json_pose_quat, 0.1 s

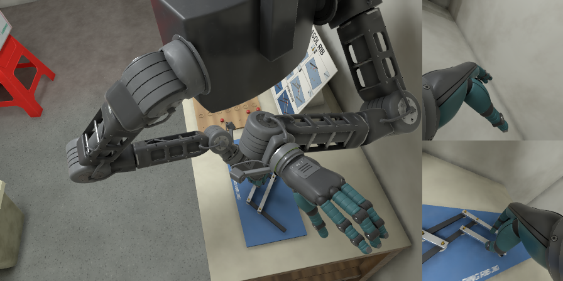R 99 -51 61, 3 2 -100, 87 49 4, 11, tips 15 28 124, 15 65 126, 7 44 74, -10 40 66. L 446 -154 505, 84 0 -55, -55 0 -84, 96, tips 15 12 123, 21 -106 124, 4 -106 125, -13 -107 122. Base. Camera 507 -376 1048, -52 25 -82, 56 82 -11
{"right": {"position": [0.099, -0.051, 0.061], "rotation": [0.006, 0.506, 0.862, 0.017], "gripper": 0.011, "thumb": [0.015, 0.028, 0.124], "index": [0.015, 0.065, 0.126], "middle": [0.007, 0.044, 0.074], "ring": [-0.010, 0.040, 0.066]}, "left": {"position": [0.446, -0.154, 0.505], "rotation": [0.335, -0.620, 0.624, -0.337], "gripper": 0.096, "thumb": [0.015, 0.012, 0.123], "index": [0.021, -0.106, 0.124], "middle": [0.004, -0.106, 0.125], "ring": [-0.013, -0.107, 0.122]}, "base": [0.000, 0.000, 0.000]}

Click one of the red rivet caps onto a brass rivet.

{"right": {"position": [0.094, -0.050, 0.067], "rotation": [0.006, 0.499, 0.867, 0.017], "gripper": 0.012, "thumb": [0.015, 0.027, 0.124], "index": [0.015, 0.066, 0.126], "middle": [0.007, 0.044, 0.073]}}
